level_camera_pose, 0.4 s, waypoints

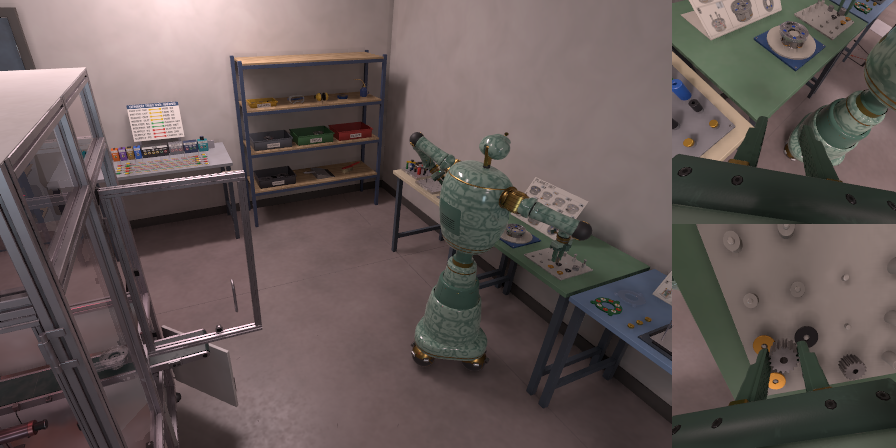R 1254 1284 1894, 0 100 0, 93 0 38, 32. L 765 1119 2535, 62 65 -45, -59 0 -81, 40. Base. Camera 2198, 0 49 87, 100 0 0
R814821723500600500593500538032 L691780884562565455441500419040 B500500500

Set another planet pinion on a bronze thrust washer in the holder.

R807824721500600500593500538028
